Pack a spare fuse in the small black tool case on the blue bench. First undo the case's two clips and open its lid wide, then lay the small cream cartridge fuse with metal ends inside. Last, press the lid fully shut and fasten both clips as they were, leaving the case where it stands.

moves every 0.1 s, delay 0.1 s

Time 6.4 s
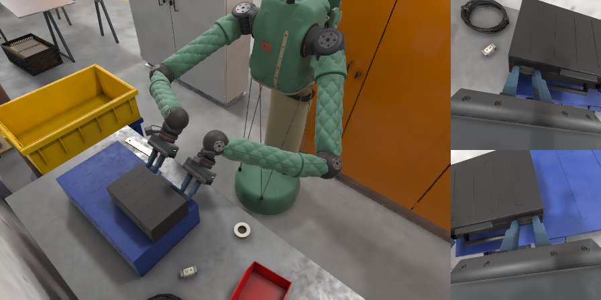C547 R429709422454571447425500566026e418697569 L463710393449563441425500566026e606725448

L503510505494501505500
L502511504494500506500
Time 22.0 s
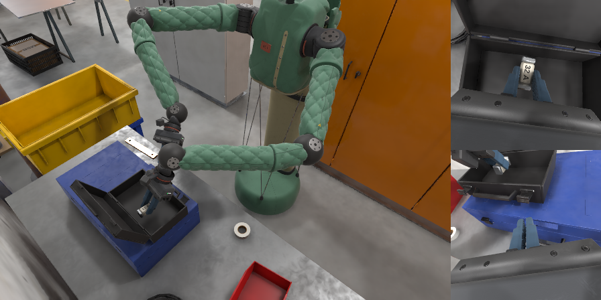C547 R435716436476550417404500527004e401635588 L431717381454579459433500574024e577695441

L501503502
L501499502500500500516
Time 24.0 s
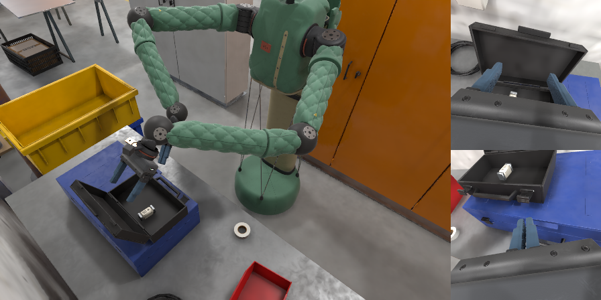C547 R435716436476550417404500527004e401635588 L419677374445562444428500570086e568679440

L468476473490497509500
L475488475493498507500
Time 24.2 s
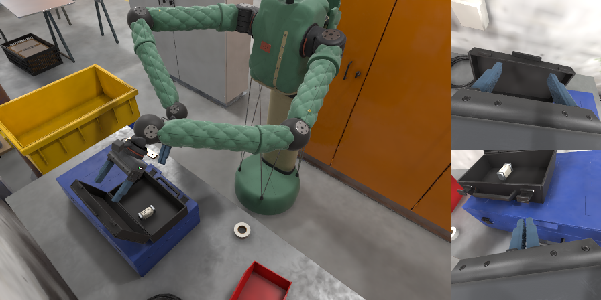C547 R435716436476550417404500527004e401635588 L412670369443554438426500568086e562675442

L484496482496499504500
L493498490498499503503
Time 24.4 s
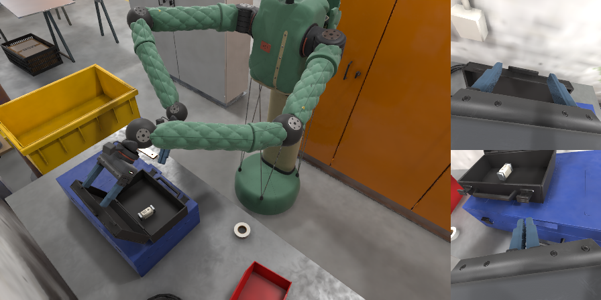C547 R435716436476550417404500527004e401635588 L407668363442549435426500567086e555673444

hold
hold
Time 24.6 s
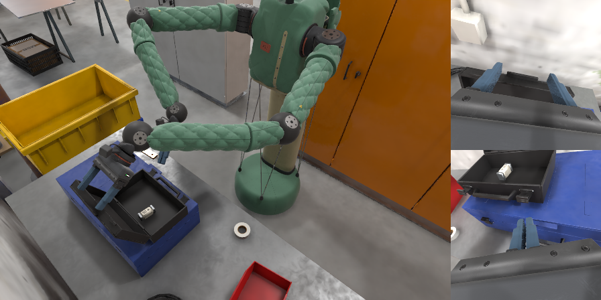C547 R435716436476550417404500527004e401635588 L405668362441547434425500566089e553672446

L503498500499500500500
hold
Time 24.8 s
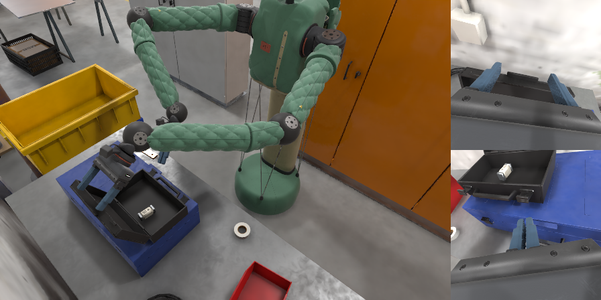C547 R435716436476550417404500527004e401635588 L405668362441547434425500566089e553672446

hold
L501499501
hold
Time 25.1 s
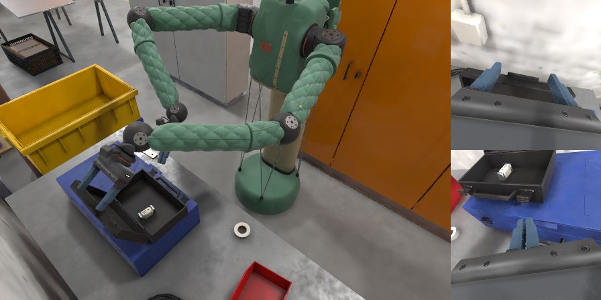C547 R435716436476550417404500527004e401635588 L405668361441547434425500566089e553672446

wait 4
L503498501
L503498500
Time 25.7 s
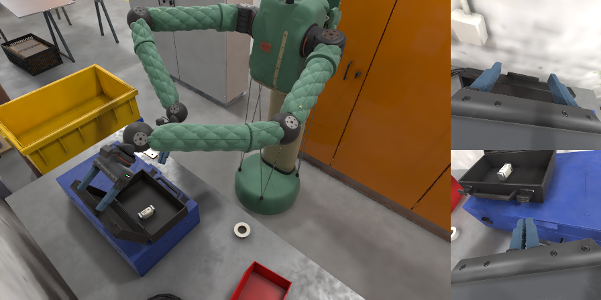C547 R435716436476550417404500527004e401635588 L405669361441547434425500566089e553672446

hold
hold
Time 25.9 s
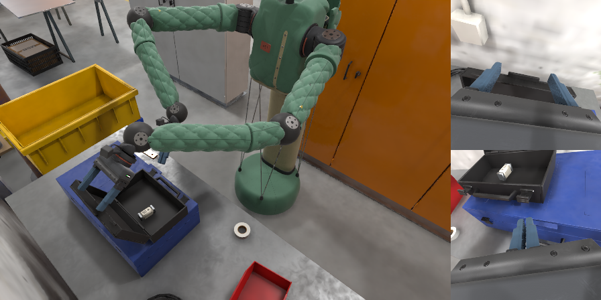C547 R435716436476550417404500527004e401635588 L406669361441547434425500566089e553672445

hold
L498509498
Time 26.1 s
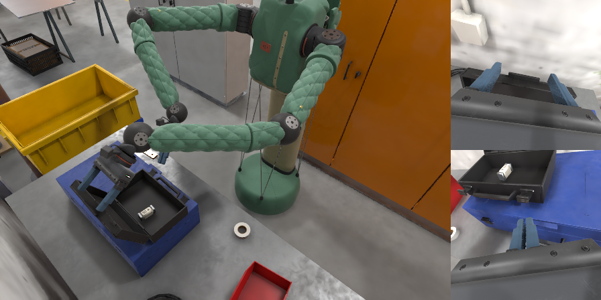C547 R435716436476550417404500527004e401635588 L406669361441547434425500566089e553672445

L494520495
L494521494
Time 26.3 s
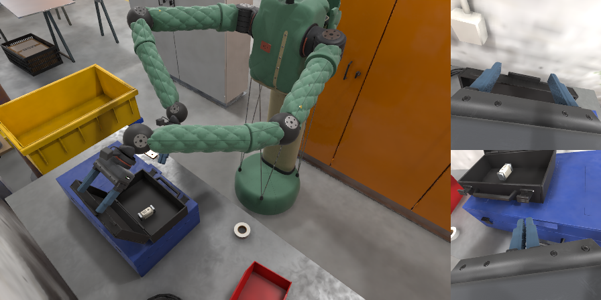C547 R435716436476550417404500527004e401635588 L405671360441547434425500566089e553672446

L496511496
L499503499
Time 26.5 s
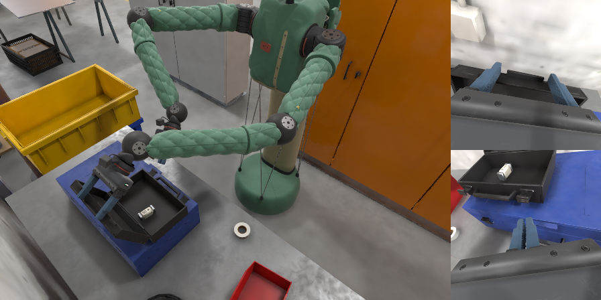C547 R435716436476550417404500527004e401635588 L403676358441547434425500566089e551674447

hold
hold
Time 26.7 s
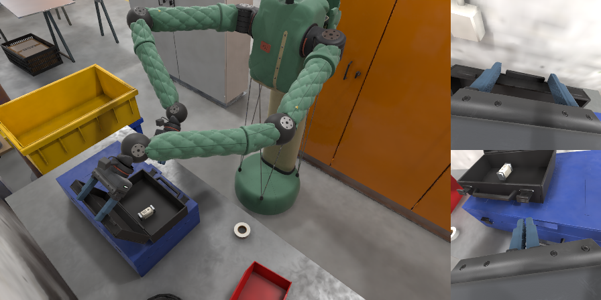C547 R435716436476550417404500527004e401635588 L403677358441547434425500566089e550674448

L502497501500500500479
hold
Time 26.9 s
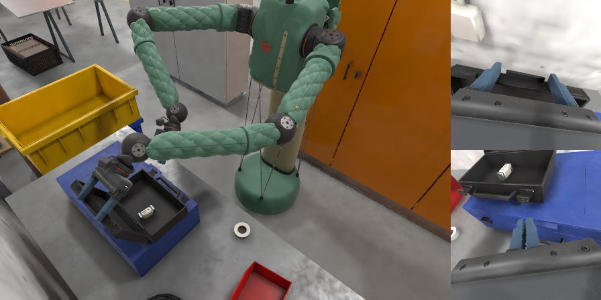C547 R435716436476550417404500527004e401635588 L403676358441547434425500566081e550674448

hold
hold
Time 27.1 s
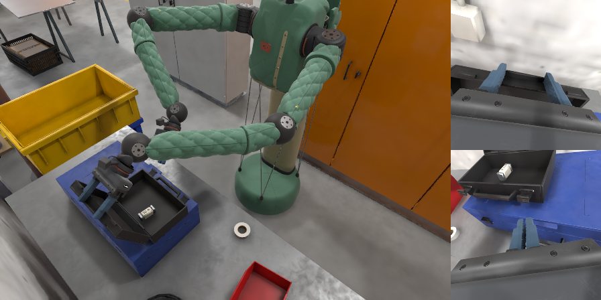C547 R435716436476550417404500527004e401635588 L403676358442547434425500566072e550674448

L504496505501500500500
L510491510
L519486520502500499500
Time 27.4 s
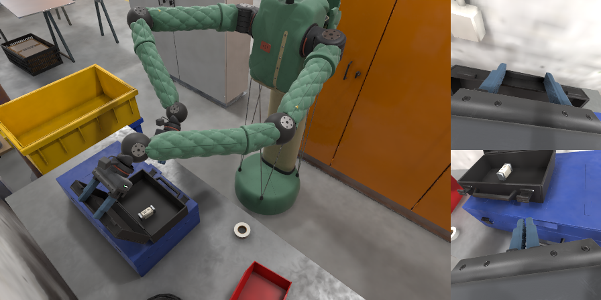C547 R435716436476550417404500527004e401635588 L404676359442547434425500566072e552674447

L528483529502500498500
L535484536503501498500
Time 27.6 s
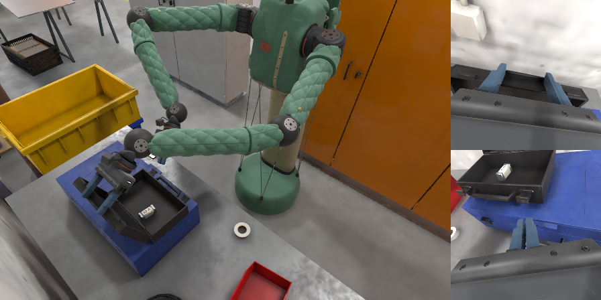C547 R435716436477550417404500527004e401635588 L406674362442548434425500566072e554675445

L538489540504501497500
L537498539504501497500
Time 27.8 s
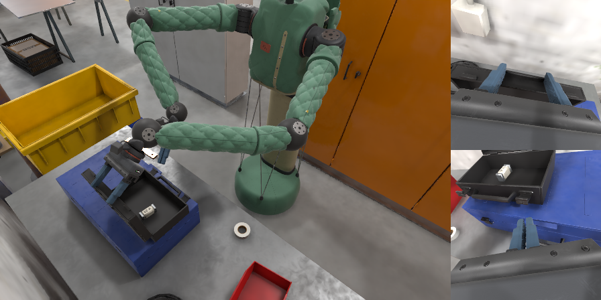C547 R435716436476550417404500527004e401635589 L415670371443550436425500567072e566678440

L537505539504500497500
L535513538504500497500
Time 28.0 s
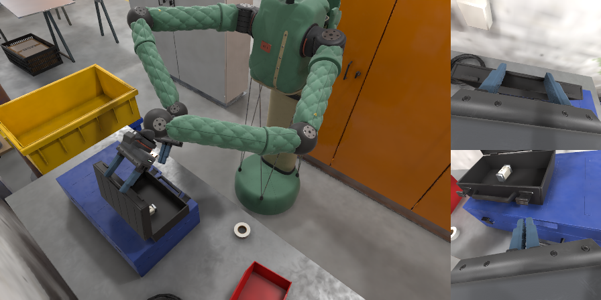C547 R435716436476550417404500527004e401635588 L420670378443553437426500567072e570679439

L535520537504500497500
L532527534504500497500
